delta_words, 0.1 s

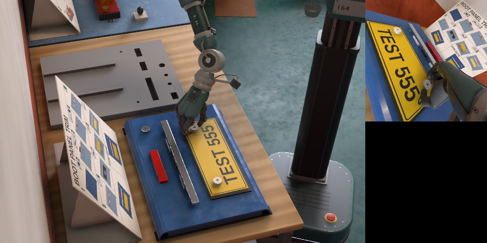R 48 1223 1271, 2 100 -5, -63 -2 -78, 19, tips 17 23 107, 17 71 108, 7 44 73, -10 40 65, -22 40 58. Base. Camera 1271, 1 68 73, 100 -1 0

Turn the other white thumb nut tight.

R left 2 up 1 away 1 ccw 17 open 1t500500500i500500500m500500500r500500501l501500501 B500500500
